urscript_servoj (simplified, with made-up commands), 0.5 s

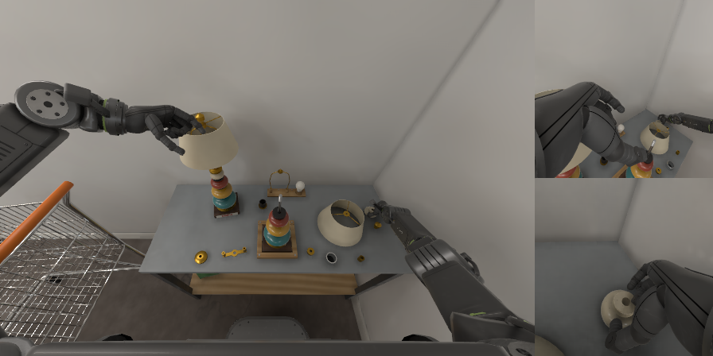R joints 35 34 -37 27 -132 17 -137, 586 -492 22, 28 24 -93, 66 -75 0, 30, tips 13 10 91, 13 69 92, 5 36 62, -8 34 56, -18 33 50. L joints 62 71 -43 115 121 -55 29, 449 164 528, -27 -75 -61, -91 40 -8, 39, tips 13 -4 105, 12 -74 105, 6 -36 62, -8 -34 55, -18 -33 50. Torso joints 827. Base. Head 0 48. Camera 133 0 756, 67 0 -74, 0 -100 0
right: servoj([0.6172, 0.5971, -0.6378, 0.4680, -2.2969, 0.2947, -2.3841])
right: rq_move(161)
right: set_thumb([0.013, 0.010, 0.091])
right: set_index([0.013, 0.069, 0.092])
right: set_middle([0.005, 0.036, 0.062])
right: set_ring([-0.008, 0.034, 0.056])
right: set_little([-0.018, 0.033, 0.050])
left: servoj([1.0820, 1.2411, -0.7551, 2.0111, 2.1201, -0.9525, 0.5060])
left: rq_move(132)
left: set_thumb([0.013, -0.004, 0.105])
left: set_index([0.012, -0.074, 0.105])
left: set_middle([0.006, -0.036, 0.062])
left: set_ring([-0.008, -0.034, 0.055])
left: set_little([-0.018, -0.033, 0.050])
set_torso([0.827])
set_base([0.000, 0.000, 0.0000])
set_head([0.0009, 0.8361])

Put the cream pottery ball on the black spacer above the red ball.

right: servoj([0.6232, 0.5919, -0.6400, 0.4554, -2.2942, 0.2914, -2.3899])
right: rq_move(182)
right: set_thumb([0.013, 0.012, 0.090])
right: set_index([0.014, 0.059, 0.092])
right: set_middle([0.005, 0.036, 0.063])
left: servoj([1.0826, 1.2389, -0.7557, 2.0089, 2.1193, -0.9535, 0.5060])
left: rq_move(131)
left: set_thumb([0.013, -0.003, 0.105])
left: set_middle([0.006, -0.037, 0.061])
set_base([0.000, 0.000, -0.0002])
